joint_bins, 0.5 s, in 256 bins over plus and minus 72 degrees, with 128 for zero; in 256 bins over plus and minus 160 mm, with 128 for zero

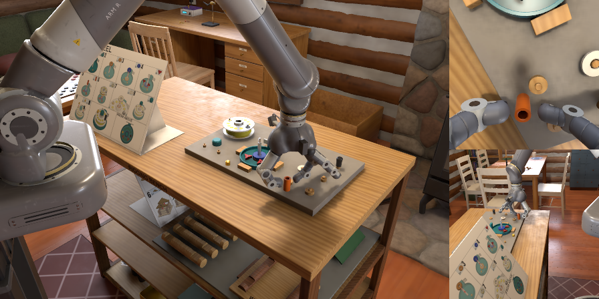R joints 0 40 -2 104 -8 42 -12, 601 -12 42, 0 0 -100, 100 -3 0, 31, tips 0 -29 158, 30 125 157, 0 26 160, -30 124 157. Torso joints 812. Base. Camera 159 -704 629, 31 80 -51, 93 -38 -2

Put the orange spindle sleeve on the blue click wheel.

128 128 128 128 128 128 128 25 128 130 128 128 128 128 128 124 128 128 128 128 128 128 128 128
